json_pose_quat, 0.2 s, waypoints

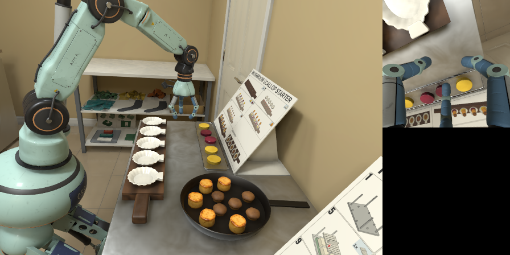R 395 254 70, -1 0 -100, 78 63 -1, 59, tips 0 -37 147, 33 19 146, -33 19 146. Base. Camera 385 -740 466, 5 91 -42, 100 -2 7
{"arm": {"position": [0.395, 0.254, 0.070], "rotation": [0.002, -0.431, -0.902, 0.002], "gripper": 0.059, "thumb": [0.000, -0.037, 0.147], "index": [0.033, 0.019, 0.146], "middle": [-0.033, 0.019, 0.146]}, "base": [0.000, 0.000, 0.000]}

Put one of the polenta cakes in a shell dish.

{"arm": {"position": [0.444, 0.263, 0.064], "rotation": [-0.001, -0.390, -0.921, -0.001], "gripper": 0.054, "thumb": [0.000, -0.035, 0.146], "index": [0.030, 0.017, 0.146], "middle": [-0.030, 0.018, 0.146]}}
